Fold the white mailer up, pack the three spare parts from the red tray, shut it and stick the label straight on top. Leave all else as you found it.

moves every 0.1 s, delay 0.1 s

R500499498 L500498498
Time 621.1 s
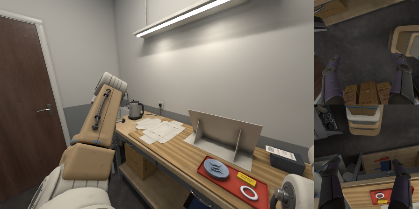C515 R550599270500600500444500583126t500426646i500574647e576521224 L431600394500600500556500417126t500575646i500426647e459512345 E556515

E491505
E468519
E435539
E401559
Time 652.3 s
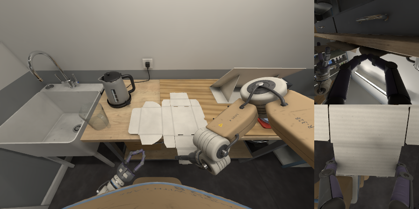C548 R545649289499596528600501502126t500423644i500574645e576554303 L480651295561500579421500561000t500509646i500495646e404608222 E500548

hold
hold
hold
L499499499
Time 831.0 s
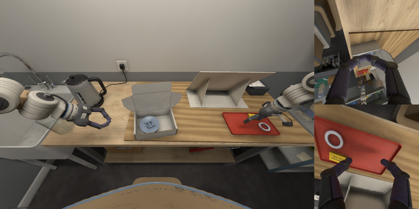C548 R637627331502599516402505481072t500456646i500544647e633545268 L442608319551581530484474595000t500506643i500495643e366556263 E500548

R525500498501519501500 Lt500503501
R525500498501519501500
R524499499501519501500 Lt500494498i500509496
R524499499501519501500 Lt500485493i500521488
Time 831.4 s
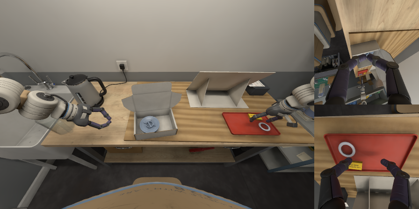C548 R649628331505599516401503513072t500456646i500544647e631546271 L442608319551581530484474595000t500509644i500493645e366556263 E500548

R524499498501519501500 Lt500480489i500528482
R523500499501518501500 Lt500486492i500520487
R521501498501517501500e481503523 Lt500494496i500511494
R518499498501515500500e479503524 Lt500501500i500502499
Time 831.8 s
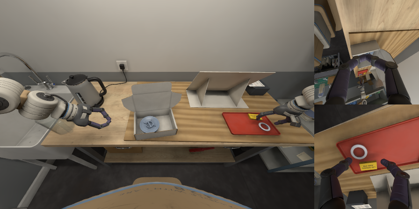C548 R658628331506599516407500537072t500456646i500544647e628546275 L442608319550581530484474595000t500505643i500495644e366556263 E500548

R512498499501509499500e483503518 Lt500504501i500497501
R505497499500504499500e488502511
Li500498501
Lt500493497i500509496
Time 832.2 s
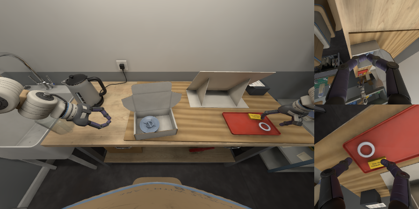C548 R664628331508598515413499550072t500456646i500544647e622547282 L442608319550581530484474595000t500509644i500493645e366556262 E500548

Lt500484493i500522488
Lt500480489i500528482
Lt500486493i500520488
Lt500494497i500511494
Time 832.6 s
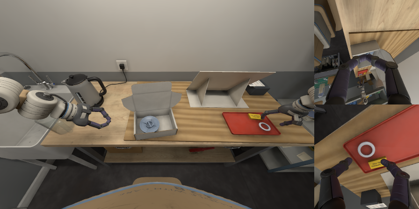C548 R665628331508598515413500550072t500456646i500544647e621547283 L442608319551581530484474595000t500506643i500495644e366556263 E500548

Lt500501500i500502499
Lt500504501i500497501
Li500497501
Li500498501
Lt500493497i500510495
Lt500483492i500523487
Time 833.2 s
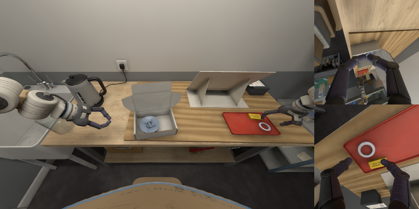C548 R665628331508599515413500550072t500456646i500544647e621547283 L442608319551581530484474595001t500509644i500492645e366556263 E500548

Lt500480489i500528482
Lt500486493i500521488
Lt500493496i500512494
Lt500500499i500503500
Lt500504501i500497502
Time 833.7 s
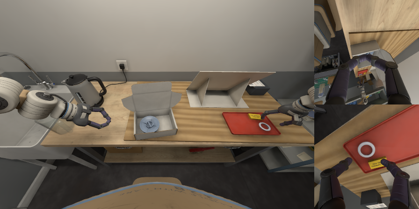C548 R665628331508599515413500550072t500456646i500544647e621547283 L442608319551581530484474595000t500506643i500495644e366556263 E500548

hold
hold
Lt500492497i500510495
Lt500483492i500523486
Lt500480489i500527482
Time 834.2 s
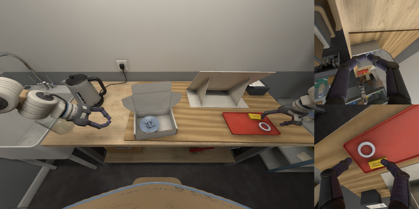C548 R665628331508599515413500550072t500456646i500544647e621547283 L442608319551581530484474595000t500507643i500495644e366556263 E500548

Lt500487493i500520488
Lt500494497i500511495
Lt500501500i500501500
Lt500504501i500497501
Li500497501
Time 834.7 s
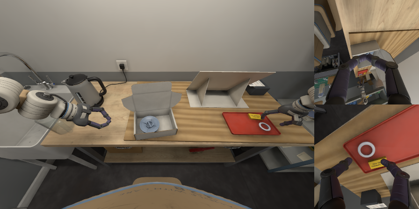C548 R665628331508599515413500550072t500456646i500544647e621547283 L442608319551581530484474595000t500507643i500494645e366556263 E500548

hold
Lt500492497i500512495
Lt500483492i500524486
Lt500480489i500527482
Lt500488494i500519489
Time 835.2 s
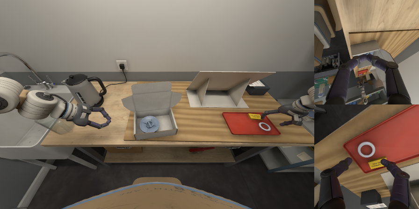C548 R665628331508599515413500550072t500456646i500544647e621547283 L442608319551581530484474595000t500506643i500495644e366556263 E500548

Lt500495497i500509495
Lt500502500i500500501
R498501498 Lt500504501i500497501
R498510497 Li500497501
R498520497
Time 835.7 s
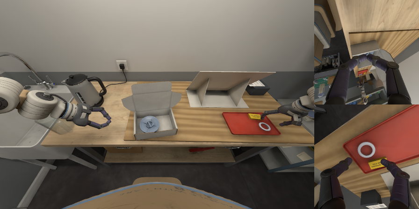C548 R665630331508599515413500550072t500456646i500544647e621548283 L442608319551581530484474595000t500509644i500493645e366556263 E500548

R499525497 Lt500491496i500513493
R498524497 Lt500482491i500525485
R498517497 Lt500480490i500527483
R498509498 Lt500488494i500517490
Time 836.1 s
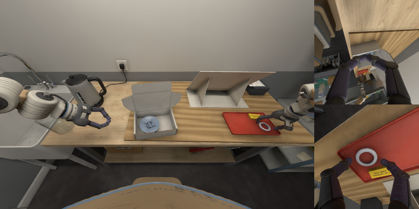C548 R664640330508599515413500550072t500456646i500544647e619555283 L442608319551581530484474595000t500506643i500495643e366556262 E500548

R498503498 Lt500495498i500508496
Lt500502501i500499501
Lt500504501i500497502
hold
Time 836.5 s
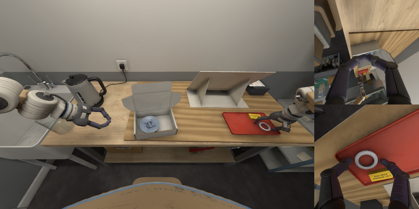C548 R664642331508599515413500550072t500456646i500544647e619556283 L442608319551581530484474595000t500508644i500493645e366556263 E500548

hold
Lt500491496i500513493
Lt500482491i500525485
Ri500501500 Lt500480489i500527482
Lt500488494i500518490
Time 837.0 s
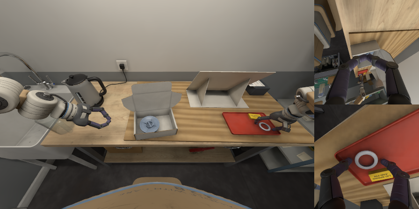C548 R664642331508599515413500550072t500456646i500544647e619556283 L442608319551581530484474595000t500506643i500495644e366556263 E500548

Lt500496498i500508496
Lt500502501i500499501
Lt500504501i500497502
hold
Lt500501500i500500499
